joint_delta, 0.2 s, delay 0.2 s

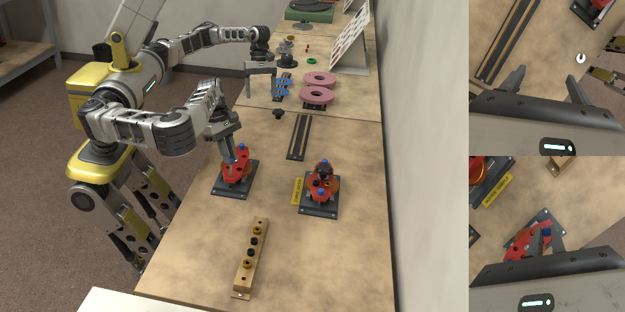R joints 105 32 -96 124 -96 97 123, 382 -114 927, 31 -19 -93, -53 -85 0, 17. L joints 85 71 -71 109 -76 87 -32, 419 275 952, 11 -32 -94, -95 -33 0, 80. Torso joints 326. Base. Camera 582 -1145 1639, -15 82 -56, 98 18 1

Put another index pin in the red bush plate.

R495500496502493497503492 B500500500
